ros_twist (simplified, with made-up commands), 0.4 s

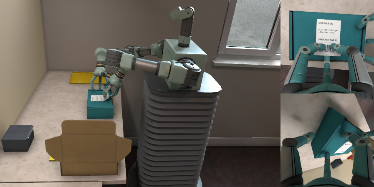R 480 -217 857, 1 48 -88, -4 87 48, 77, tips 0 -46 147, 40 23 146, -40 23 146. L 439 -99 879, 49 2 -87, 51 -82 27, 17, tips 0 18 146, 13 -6 144, -14 -10 145. Base. Camera 441 1312 1627, -14 -88 -46, -99 11 8

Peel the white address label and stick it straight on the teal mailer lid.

right_twist: {linear: {x: 0.000, y: 0.000, z: 0.000}, angular: {x: 0.00, y: 0.00, z: 0.00}}
right_gripper: {position: 0.077}
right_thumb: {thumb_x: 0.000, thumb_y: 0.000, thumb_z: 0.000}
right_index: {index_x: 0.000, index_y: 0.000, index_z: 0.000}
right_middle: {middle_x: 0.000, middle_y: 0.000, middle_z: 0.000}
left_twist: {linear: {x: 0.000, y: 0.000, z: 0.000}, angular: {x: 0.00, y: 0.00, z: 0.00}}
left_gripper: {position: 0.037}
left_thumb: {thumb_x: 0.000, thumb_y: 0.000, thumb_z: 0.000}
left_index: {index_x: 0.005, index_y: -0.004, index_z: 0.001}
left_middle: {middle_x: -0.017, middle_y: -0.007, middle_z: 0.001}
cmd_vel: {linear: {x: 0.000, y: 0.000}, angular: {z: 0.000}}
